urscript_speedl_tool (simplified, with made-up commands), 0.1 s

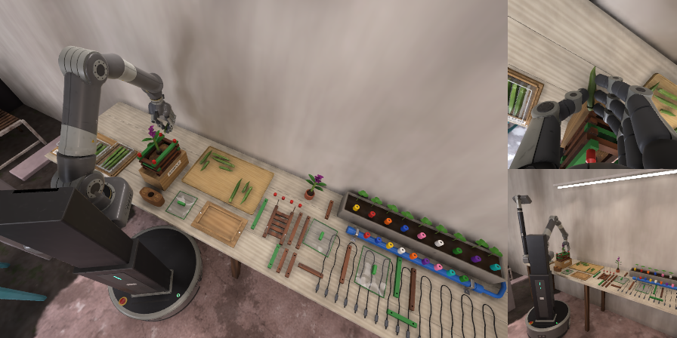R -447 958 970, 0 100 0, 100 0 1, 9, tips 0 -18 176, 30 13 178, 0 14 178, -30 13 178. Base. Camera 1139, 5 81 58, 100 -6 0

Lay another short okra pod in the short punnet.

speedl(in_tool([0.065, -0.256, 0.021, -0.01, 0.00, -1.31]), a=5)
rq_move(255)
set_thumb([0.000, 0.000, 0.000])
set_index([0.000, 0.000, 0.000])
set_middle([0.000, 0.000, 0.000])
set_ring([0.000, -0.005, -0.009])
set_base([0.000, 0.000, 0.00])
